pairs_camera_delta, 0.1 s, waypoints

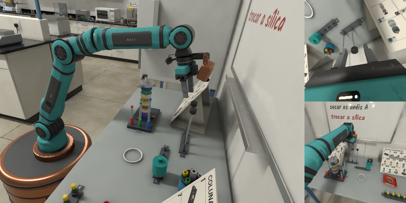R 152 -39 757, 17 90 39, 53 -42 74, 49. Camera 588, 7 -87 -49

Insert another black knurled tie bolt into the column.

position x=+17 y=+15 z=-14 rotation rx=-2.6 ry=-9.9 rz=-6.3
